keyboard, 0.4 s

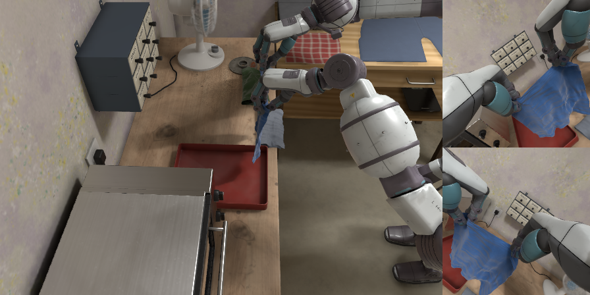R 102 713 987, -37 93 -4, -92 -37 -11, 0, tips 21 51 153, 30 63 155, 5 59 154. L 90 733 821, -35 93 10, 89 37 -27, 0, tips 20 -47 154, 31 -62 155, 6 -60 155. Base. Camera 1855, -3 74 67, 100 4 0

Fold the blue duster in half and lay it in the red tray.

R> d20 f9 s53 j1 L> d20 f10 s51 j1
